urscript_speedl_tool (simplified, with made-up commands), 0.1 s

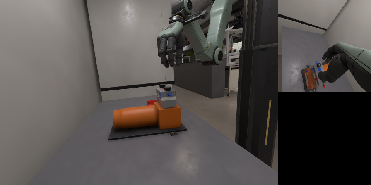R 141 -10 511, 0 100 -1, -69 -1 -72, 50, tips 19 22 148, 30 91 150, 8 91 150, -14 48 80. Camera 260, -2 19 98, 100 10 0

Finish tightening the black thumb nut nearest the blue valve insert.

speedl(in_tool([0.010, -0.073, -0.053, 0.00, 0.01, 0.59]), a=5)
rq_move(103)
set_thumb([0.005, -0.022, 0.000])
set_index([0.000, 0.017, 0.000])
set_middle([0.000, 0.017, 0.000])
set_ring([0.000, 0.000, 0.000])
